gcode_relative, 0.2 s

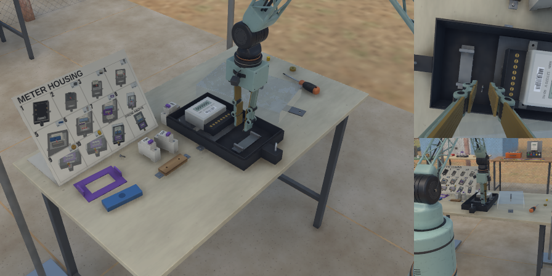R 818 -48 52, 1 0 -100, 100 -2 1, 32. Camera 82 963 966, 52 -58 -62, -74 -67 0

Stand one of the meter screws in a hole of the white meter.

G91 G1 X-0.6 Y-0.7 Z-3.1 A0.0 B0.0 C0.0 S17.0
